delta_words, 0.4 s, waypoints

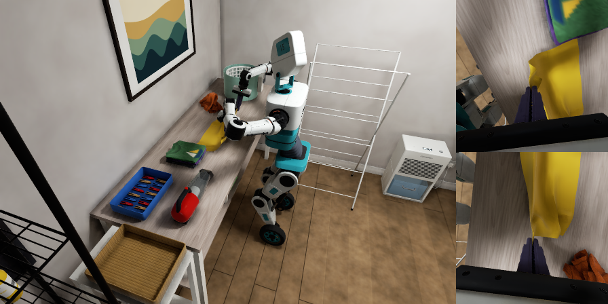R 66 1011 1782, -21 97 -10, -92 -16 35, 2. L -11 995 1425, -7 98 21, -88 -16 45, 2. Base. Camera 1111, 0 62 78, 100 0 0

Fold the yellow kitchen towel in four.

R right 20 down 8 near 10 tipright 5 close 1 L right 24 down 19 near 11 tipnear 3 tipright 3 close 1 B500500500
